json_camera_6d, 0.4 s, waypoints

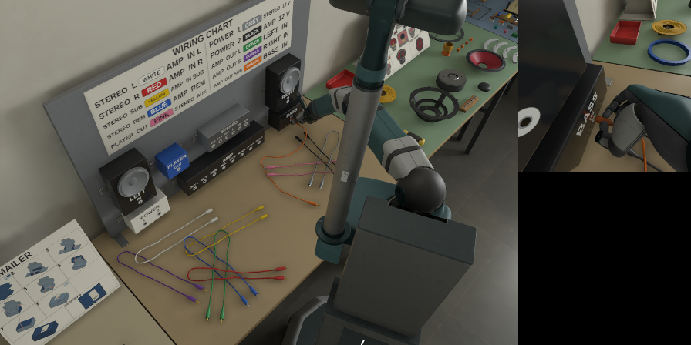R 147 -212 1843, -67 32 67, 63 -22 74, 0, tips 15 36 106, 18 57 109, 6 45 62. Base. Camera 1326, 0 -64 -77
{"arm": {"position": [0.147, -0.212, 1.843], "rotation": [-0.381, -0.923, 0.054, 0.633, -0.217, 0.743], "gripper": 0.000, "thumb": [0.015, 0.036, 0.106], "index": [0.018, 0.057, 0.109], "middle": [0.006, 0.045, 0.062]}, "base": [0.000, 0.000, 0.000]}

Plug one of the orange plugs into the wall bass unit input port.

{"arm": {"position": [0.138, -0.220, 1.846], "rotation": [-0.378, -0.925, 0.045, 0.629, -0.221, 0.746], "gripper": 0.000, "thumb": [0.021, 0.056, 0.093], "index": [0.023, 0.036, 0.094], "middle": [0.006, 0.045, 0.062]}, "base": [0.000, 0.000, 0.000]}
